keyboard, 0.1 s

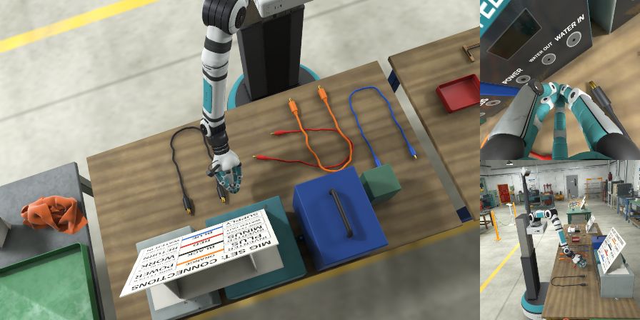R -162 1383 373, 21 68 -70, -20 73 65, 9, tips 0 -15 147, 7 -4 149, 6 9 150, -7 9 150, -7 -4 149. Base. Camera 1490, -9 94 33, 99 10 0

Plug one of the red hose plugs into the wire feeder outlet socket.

> a5 r10 w14 z38 index 2 0 1 middle 2 2 1 ring 1 0 -1 little -2 0 1
